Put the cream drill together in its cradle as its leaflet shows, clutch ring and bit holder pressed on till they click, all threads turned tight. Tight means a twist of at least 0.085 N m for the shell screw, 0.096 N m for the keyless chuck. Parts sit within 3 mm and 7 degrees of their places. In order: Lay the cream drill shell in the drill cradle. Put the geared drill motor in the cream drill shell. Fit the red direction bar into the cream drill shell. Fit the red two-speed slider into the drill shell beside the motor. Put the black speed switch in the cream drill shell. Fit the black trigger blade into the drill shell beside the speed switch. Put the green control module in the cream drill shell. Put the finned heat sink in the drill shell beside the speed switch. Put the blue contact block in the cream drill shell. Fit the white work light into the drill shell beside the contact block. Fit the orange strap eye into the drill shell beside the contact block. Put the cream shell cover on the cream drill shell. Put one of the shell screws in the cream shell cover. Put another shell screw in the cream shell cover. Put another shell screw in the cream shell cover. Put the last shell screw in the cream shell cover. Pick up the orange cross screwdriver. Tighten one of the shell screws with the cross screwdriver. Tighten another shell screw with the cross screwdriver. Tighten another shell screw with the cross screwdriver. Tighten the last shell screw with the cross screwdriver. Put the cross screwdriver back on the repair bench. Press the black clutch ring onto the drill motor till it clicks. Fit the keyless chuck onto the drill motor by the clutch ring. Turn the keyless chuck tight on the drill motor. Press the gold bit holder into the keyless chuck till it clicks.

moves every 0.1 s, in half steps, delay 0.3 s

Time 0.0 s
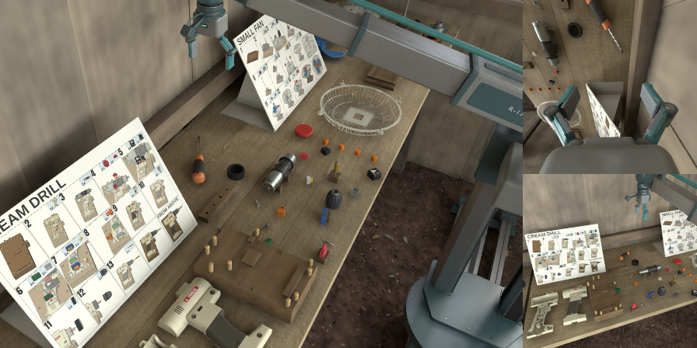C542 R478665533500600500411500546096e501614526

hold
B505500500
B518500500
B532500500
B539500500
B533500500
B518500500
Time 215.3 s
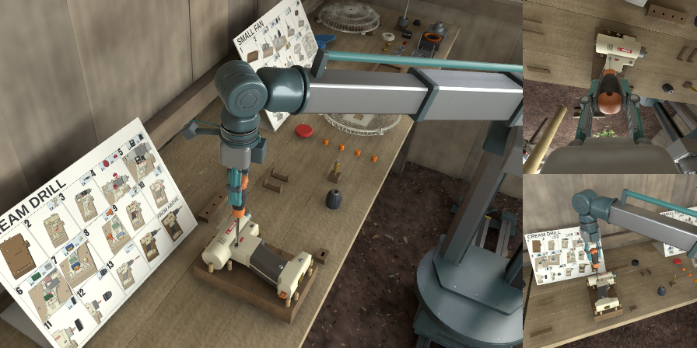C542 R499668420500600500536500593031e521617429

R498502500500662502500
R498502502498662502500
R498502502498662502500
R500502502498662502500
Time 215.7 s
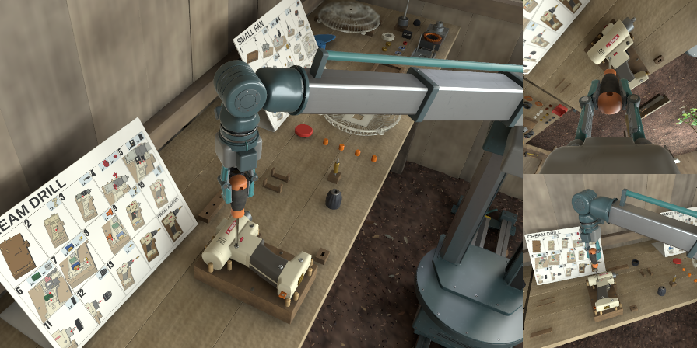C542 R499669420500600501595500530031e521617428

R500502500500654502500
R500502500500614502500
hold
hold
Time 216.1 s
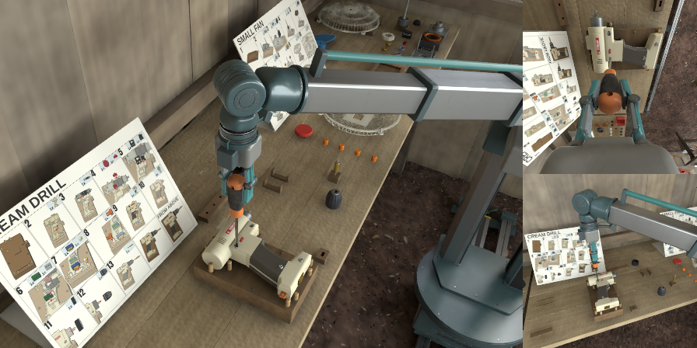C542 R498669420500600500583500444031e521617429

hold
hold
hold
R498496500500496500500
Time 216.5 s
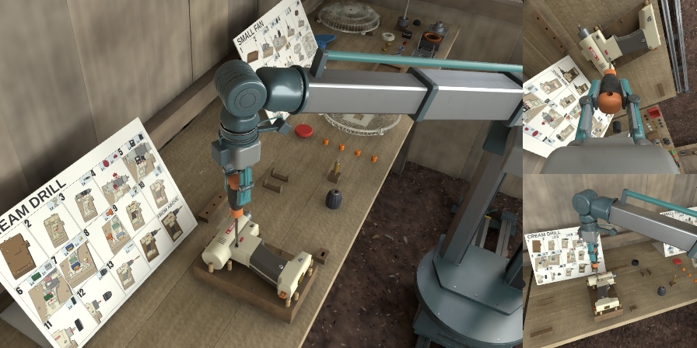C542 R499669420500600500556500417031e521617429

R498492500500492500500
R500492500500488502500
R500492500500478502500
R502496500500440502500
R500498500500396500500
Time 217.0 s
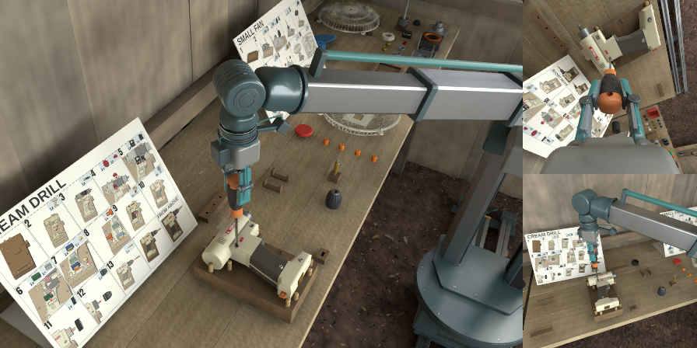C542 R498668420501600500558500418031e521617429

R500500498500362500500
R500500498500348498500
R500500498500342498500
R500500498500342500500
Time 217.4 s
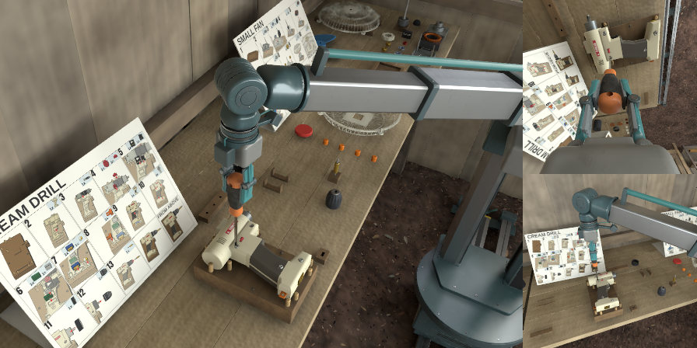C542 R498668420499600500583500444031e521616429

R500498498500340500500
R500498498500340500500
R500498500500340500500
R502500500500342500500
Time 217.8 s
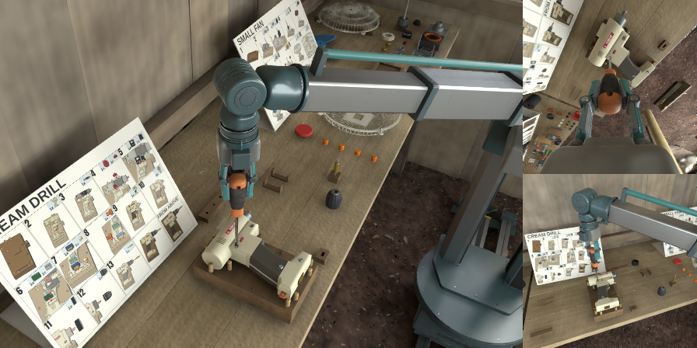C542 R498668420500600500599500516031e521616429

R502500500500342500500
R502500500500340500500
R502500500500340500500
R502500500500340500500
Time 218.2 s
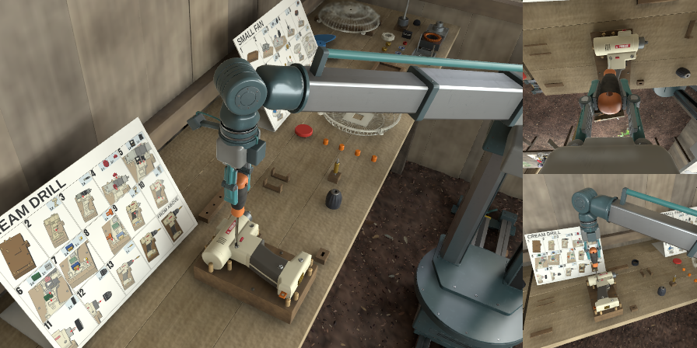C542 R498668420500600500550500586031e521616429

R502500500500340500500
R502500502500340500500
R500500502500340500500
R500498502500342500500
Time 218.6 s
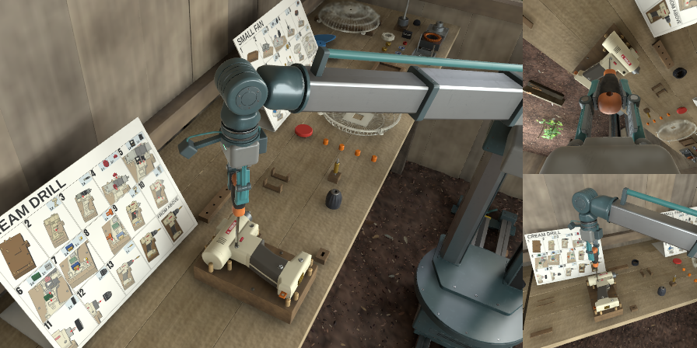C542 R499668420500600500465500594031e521616429

R500498502500342500500
R500498502500342500500
R500500502500340500500
R500500502500348500500
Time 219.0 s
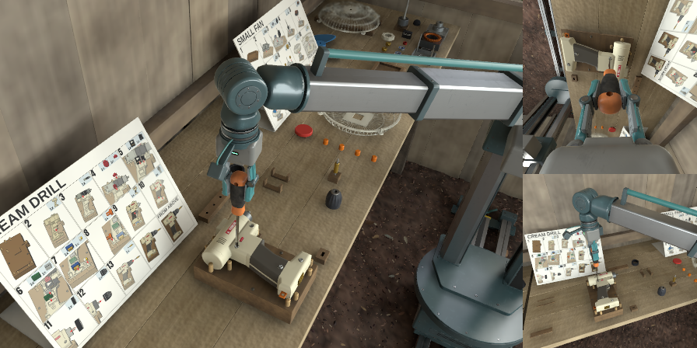C542 R499668420500600500403500522031e521616429

R500506500500388502500
R500510500
hold
R500506500500502500500
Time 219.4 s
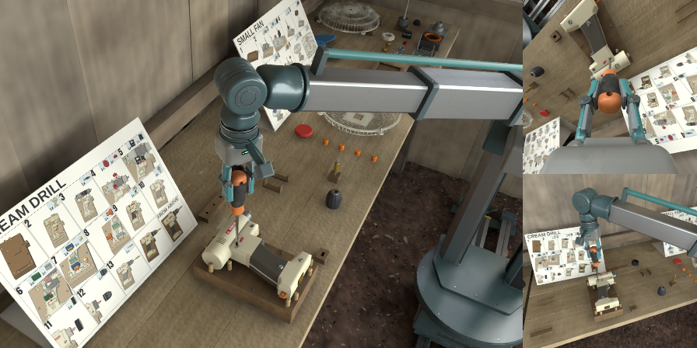C542 R499668420500600500420500441031e521616429

R500504498500548500500
R500504498500598500500
R500504498500638500500
R500502498500654500500
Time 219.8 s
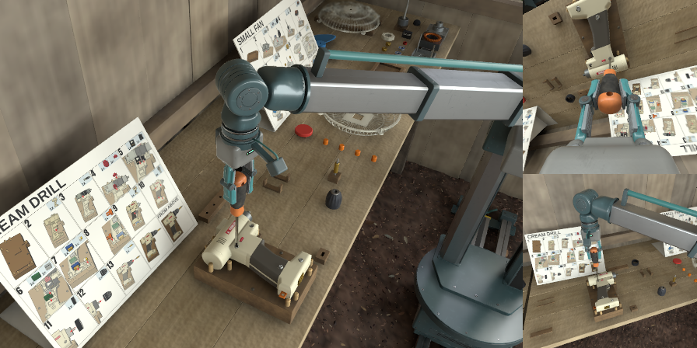C542 R499668420500600500430500429031e522617429

R500502498500660500500
R500502498500662500500
R500502498498662500500
R498502498498662500500
